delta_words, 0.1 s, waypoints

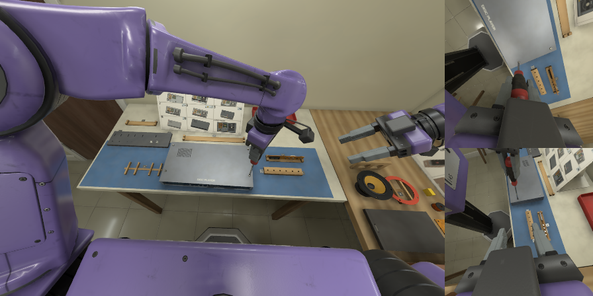R 344 332 227, -70 71 5, 7 0 100, 55. L 106 381 244, 0 100 0, 62 0 78, 30. Base. Head 2 55. Camera 590, 0 82 57, 100 0 0

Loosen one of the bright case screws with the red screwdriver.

R left 1 tipaway 0 L right 2 up 2 near 1 cw 64 close 30 B500500500 E499500
